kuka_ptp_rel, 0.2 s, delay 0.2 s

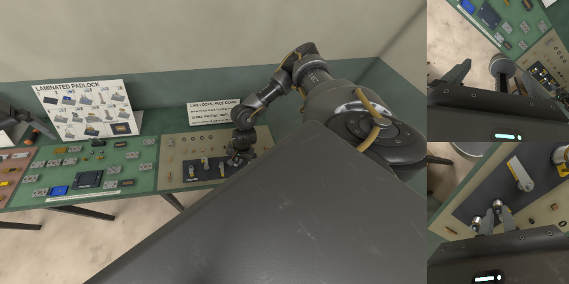R joints 74 50 -124 125 -54 -34 -146, 306 -325 57, 0 0 -100, 83 55 0, 19. L joints 124 25 -121 96 -72 29 158, 549 228 406, 0 0 -100, 0 -100 0, 110. Torso joints 916. Head -36 58. Camera 107 -40 745, 43 -31 -85, -58 -81 0

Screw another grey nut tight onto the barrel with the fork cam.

R: GRIP(0.3)
